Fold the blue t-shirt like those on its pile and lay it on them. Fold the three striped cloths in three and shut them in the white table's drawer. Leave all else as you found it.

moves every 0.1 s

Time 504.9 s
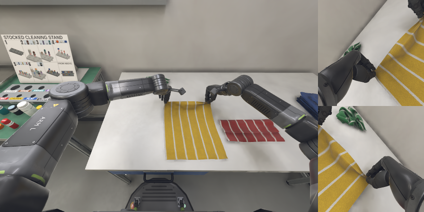C550 R573628369500600500473500596000t516536624i522549625m504549625r488547621l473549610e618580276 L510629369500600499470499405000t515464624i521451625m504453625r488453622l473452609e431567311 E500547

R499513516500502499500 L499514516
R499513516 L499513516501499500500
R500513516501501500500 L499514516
R499513515501501500500 L499513515500498500500
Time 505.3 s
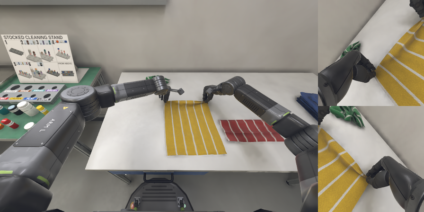C550 R573635376500600500475500597000t516536624i522549625m504549625r488547621l473549610e613583281 L510635377499600499471499404000t515464624i521451625m504453625r488453622l473452609e436571311 E500547

R499510512 L499510512
R499507508 L499507508
R499503504500501500500 L499503504
L499500500501500499500
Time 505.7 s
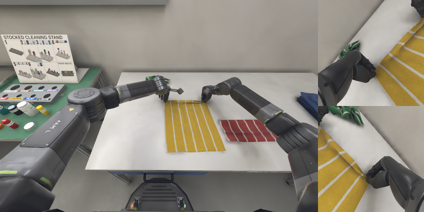C550 R573638380500600500476500597000t515536624i522549625m504549625r488547621l473549610e609585284 L510638380499600499472499404000t515464624i521451625m504453625r488453622l473452609e440573311 E500547

L499499499
hold
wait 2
R500501501501501500500 L499501501501499500500
R499503502501502500500 L499504502501498500500
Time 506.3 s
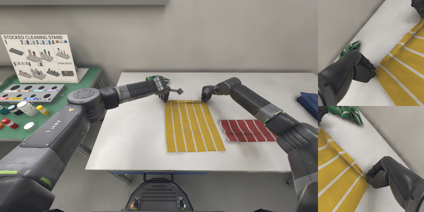C550 R573638380500600500477500597000t515536624i522549625m504549625r488547621l473549610e609585284 L510639380500600500473500404000t515464624i521451625m504453625r488453622l473452609e440573311 E500547

R499505503501502500500 L500505503501497500500
R499505503501502500500 L500505503
L499503501501499500500
hold
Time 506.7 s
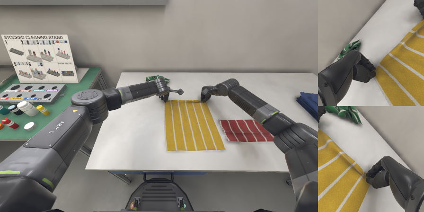C550 R573640382499600502479498598000t515536624i522549625m504549625r488547621l473549610e608586285 L510640382500600501475501403000t515464624i521451625m504453625r488453622l473452609e442574311 E500547

hold
Rl500501500 Li500506498l499499500
Rt500503499i499502500m500505501r499507501l498507501 Lt501497499i500498500m500494501r499493501l499494501
Rt500491500i500515502m500512500r499517502l497516501 Lt500509500i500484502m500481502r499479502l497481501
Rt500482500i500522500m500523501r500526501l500526500 Lt500517500i500476500m500478501r499471501l500474500
